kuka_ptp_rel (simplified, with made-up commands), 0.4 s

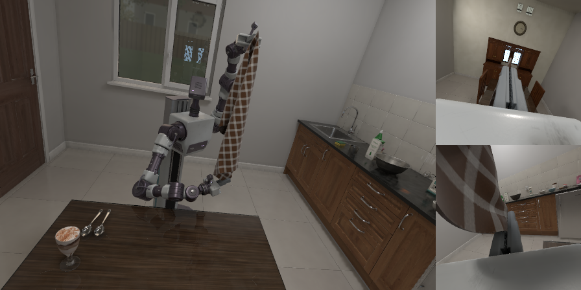R joints 14 38 -2 112 -41 28 54, 507 -132 204, 37 89 27, 93 -38 -1, 2. L joints 160 -8 -86 24 -44 17 -55, 482 -151 906, 73 -66 18, -67 -74 0, 2. Torso joints 580. Camera 1066 -1094 832, -54 75 -38, 76 63 18

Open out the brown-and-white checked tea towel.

R: PTP_REL {A1 -8.18, A2 3.96, A3 10.87, A4 5.04, A5 3.81, A6 -4.84, A7 5.97}
R: GRIP(0.4)
L: PTP_REL {A1 -2.94, A2 2.15, A3 0.53, A4 3.96, A5 0.09, A6 -2.81, A7 -0.90}
L: GRIP(0.0)
